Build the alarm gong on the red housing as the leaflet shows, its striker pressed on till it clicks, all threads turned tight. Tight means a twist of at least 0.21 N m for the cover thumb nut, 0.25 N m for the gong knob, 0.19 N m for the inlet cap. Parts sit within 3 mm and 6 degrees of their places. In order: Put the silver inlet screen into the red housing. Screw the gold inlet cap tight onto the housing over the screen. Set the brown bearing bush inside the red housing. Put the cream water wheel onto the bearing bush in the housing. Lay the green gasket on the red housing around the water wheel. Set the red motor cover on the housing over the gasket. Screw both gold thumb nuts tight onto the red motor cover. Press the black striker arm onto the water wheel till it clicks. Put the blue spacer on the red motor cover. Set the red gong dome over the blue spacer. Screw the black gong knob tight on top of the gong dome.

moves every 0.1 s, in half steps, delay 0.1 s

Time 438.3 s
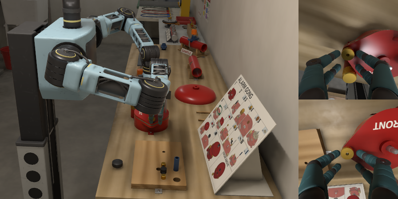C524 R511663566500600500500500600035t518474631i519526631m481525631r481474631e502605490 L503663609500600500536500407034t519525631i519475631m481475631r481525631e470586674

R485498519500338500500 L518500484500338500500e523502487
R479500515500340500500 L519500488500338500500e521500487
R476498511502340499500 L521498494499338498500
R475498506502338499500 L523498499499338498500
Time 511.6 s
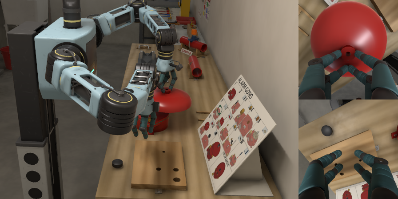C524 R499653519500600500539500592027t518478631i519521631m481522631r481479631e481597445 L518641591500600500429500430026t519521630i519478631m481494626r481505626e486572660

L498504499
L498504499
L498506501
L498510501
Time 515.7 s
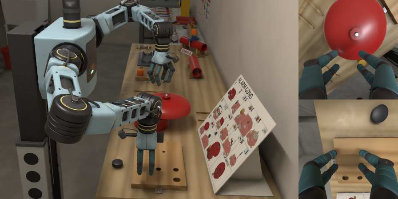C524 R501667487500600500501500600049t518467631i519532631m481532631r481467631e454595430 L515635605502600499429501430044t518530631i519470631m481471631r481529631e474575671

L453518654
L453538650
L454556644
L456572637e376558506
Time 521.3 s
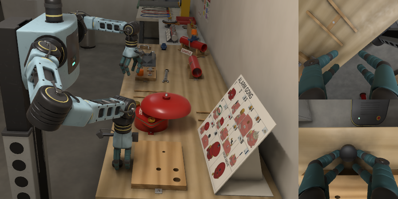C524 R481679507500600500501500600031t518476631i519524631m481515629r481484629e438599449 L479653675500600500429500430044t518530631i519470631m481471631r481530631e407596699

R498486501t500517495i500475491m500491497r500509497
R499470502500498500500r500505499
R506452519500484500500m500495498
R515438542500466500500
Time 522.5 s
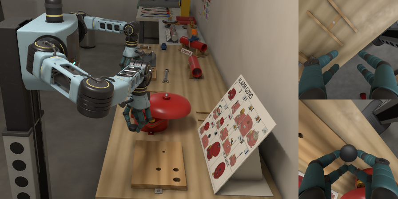C524 R494655539500600499425500566030t518478631i519524631m481506626r481493626e467597468 L479653675500600500429500430044t518530631i519470631m481471631r481530631e406596699

R552440645502388499500
R552440645502388499500
R552440645502388499500
R550440644502388499500
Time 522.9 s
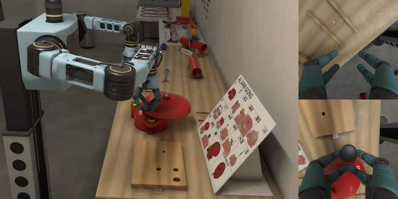C524 R503646563499600499400499509030t518478631i519524631m481506626r481493626e480593490 L479653675500600500429500430044t518530631i519470631m481471631r481530631e406596699

R551440641503390497500
R546448632503396497500
R538476604503418497500e496478618
R525504570503444497500e493492581 Le504498501
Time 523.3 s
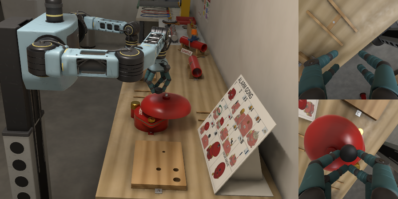C524 R511636586499600499413499450030t518478631i519524631m481506626r481493626e485588515 L479653675500600500429500430044t518530631i519470631m481471631r481530631e406596699

R514518533501470498500
hold
R502506499501496498500
hold
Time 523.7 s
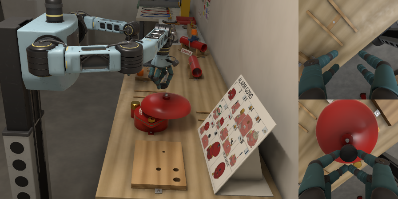C524 R515637595499600499429499430030t518478631i519524631m481506626r481493626e484587525 L479653675500600500429500430044t518530631i519470631m481471631r481530631e406596699

hold
hold
hold
hold
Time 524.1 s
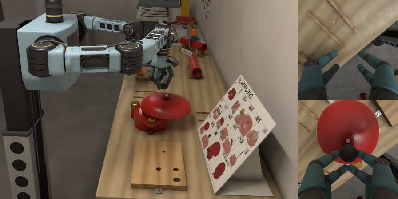C524 R515637595500600500429500430030t518478631i519524631m481506626r481493626e484587525 L479653675500600500429500430044t518530631i519470631m481471631r481530631e406596699

R498500494
hold
hold
R497498497
hold
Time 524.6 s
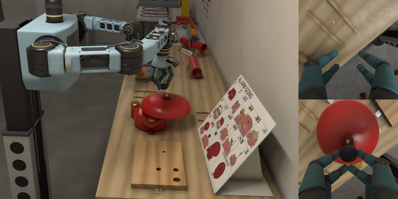C524 R515638595500600500429500430030t518478631i519524631m481506626r481493626e484587524 L479653675500600500429500430044t518530631i519470631m481471631r481530631e406596699

hold
R499500496
R503502495
R504504493
R506504492
R505504490
R507504489
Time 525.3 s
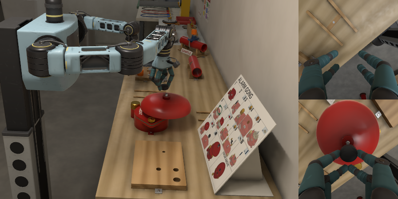C524 R516638594500600500429500430030t518478631i519524631m481506626r481493626e484588524 L479653675500600500429500430044t518530631i519470631m481471631r481530631e406596699

R507504489
R508504491
R508504491
R507504489
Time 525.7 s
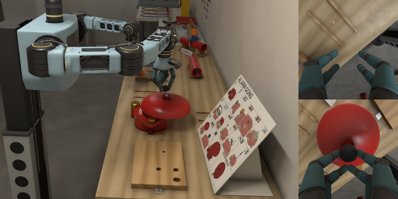C524 R517639593500600500429500430030t518478631i519524631m481506626r481493626e484588524 L479653675500600500429500430044t518530631i519470631m481471631r481530631e406596699

R505506490
R502508493
R501510496
R499510496
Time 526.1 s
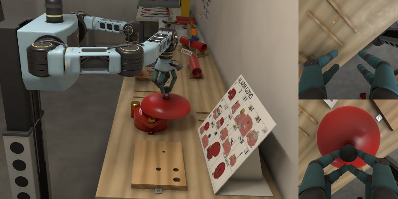C524 R519640592500600500429500430030t518478631i519524631m481506626r481493626e484589523 L479653675500600500429500430044t518530631i519470631m481471631r481530631e406596699

R498508499
R498508499
R498508499
R497508497
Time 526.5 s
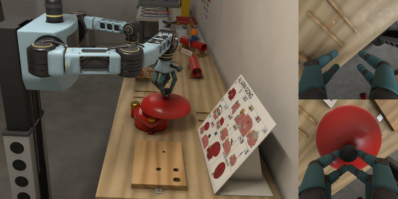C524 R519642592500600500429500430030t518478631i519524631m481506626r481493626e484589523 L479653675500600500429500430044t518530631i519470631m481471631r481530631e406596699

R497506497
hold
hold
R504500501502548499500t500518494i500470487m500491495r500509495
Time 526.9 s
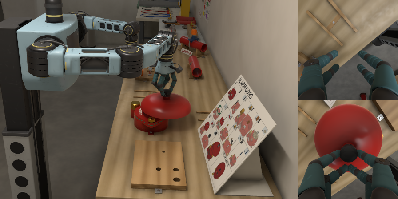C524 R519643592500600500429500430030t518478631i519524631m481506626r481493626e484590523 L479653675500600500429500430044t518530631i519470631m481471631r481530631e406596699

R512498505502596499500t500522491i500463482m500485491r500515491
R518498505502636499500t500523491r500516491e498496521
R522498504500650500500i500463481m500485491
R522498497500654500500r500515491
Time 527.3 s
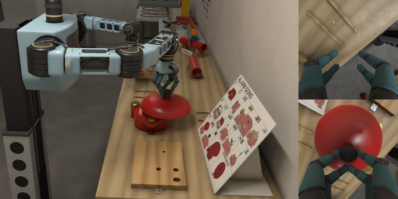C524 R520643592500600500407500463029t518478631i519524631m481505625r481494626e484590525 L479653675500600500429500430044t518530631i519470631m481471631r481530631e406596699

R521498494500656500500
R519498488500656500500
R518498484499656498500e498496501
R513498479499656498500
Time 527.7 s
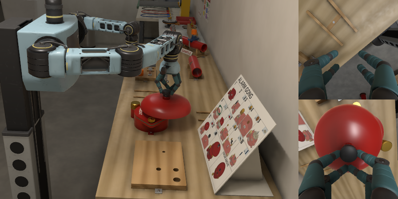C524 R524643592500600500411500546029t518478631i519524631m481505625r481494626e483591527 L479653675500600500429500430044t518530631i519470631m481471631r481530631e406597699

R510498476499656498500
R505498475500656500500
R500498473500656500500
R494498475500658500500e504502478
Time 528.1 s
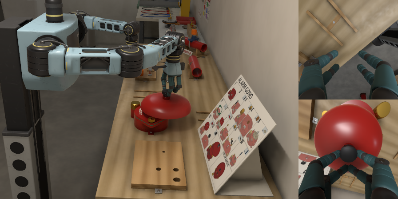C524 R526643589500600500477500597029t518478631i519523631m481505625r481494626e484591525 L479653675500600500429500430044t518530631i519470631m481471631r481530631e406596699

R489498476500658500500
R485498477500658500500
R480498481500656500500
R477498486500656500500e502504479
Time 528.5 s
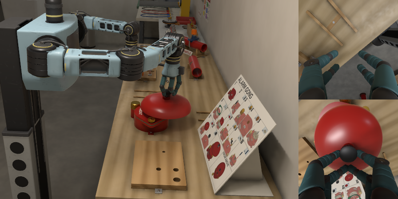C524 R525643585500600500560500580029t518478631i519523631m481505625r481494626e484591520 L479653675500600500429500430044t518530631i519470631m481471631r481530631e406596699

R476498490500656500500
R474498495500656500500
R473498502500656500500
R475498506500656500500
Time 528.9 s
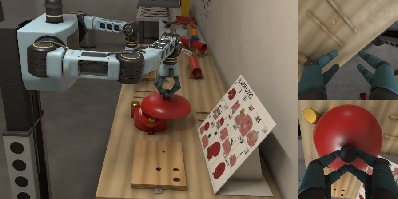C524 R522643584500600500600500507029t518478631i519523631m481505625r481494626e485593517 L479653675500600500429500430044t518530631i519470631m481471631r481530631e406596699

R478498511502658499500e499508504
R481498514502658499500e498508509
R484498517502658499500e498506515
R489498520500656500500e498506521 Le502502499
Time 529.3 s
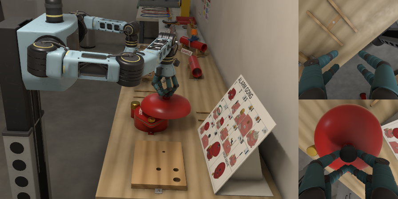C524 R518643585500600500570500428029t518478631i519523631m481505625r481494626e484594517 L479653675500600500429500430044t518530631i519470631m481471631r481530631e406596699

R494498521500648500500e497506526
R496498516500608500500i499463482e498502520
R498498509502562499500i499463482
Ri499463482
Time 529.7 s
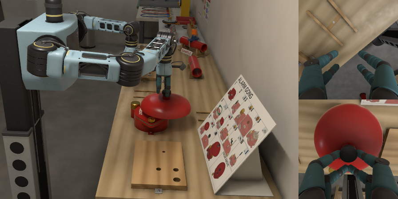C524 R517643588500600499497499400029t518478631i519523631m481505625r481494626e484595520 L479653675500600500429500430044t518530631i519470631m481471631r481530631e406596699

Ri499463482
R498498499500502500500i499463482
Ri499463482
Ri499463482
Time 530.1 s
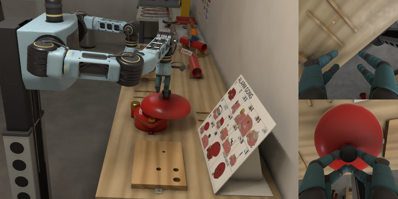C524 R517643589500600500486500401029t518478631i519524631m481505625r481494626e484595520 L479653675500600500429500430044t518530631i519470631m481471631r481530631e406596699

Rt500512496i499480493m500492496r500508496
Rt500499500i500499500m500501500r500501500
Rt500498500i500502500m500502500r500498500
Rt500496500i500504500m500504500r500496500
Rt500491500i500508499m500515502r500485502
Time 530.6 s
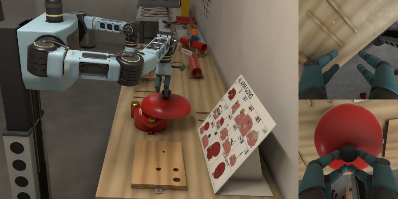C524 R517643589500600500486500401034t518476631i519526631m481507626r481492626e484595520 L479653675500600500429500430044t518530631i519470631m481471631r481530631e406596699

Ri500508500m500518504r500482504
Rt501497500i500503500m500517504r500483504
Ri500499500m500512503r500489503
R498500492500472500500r500493502
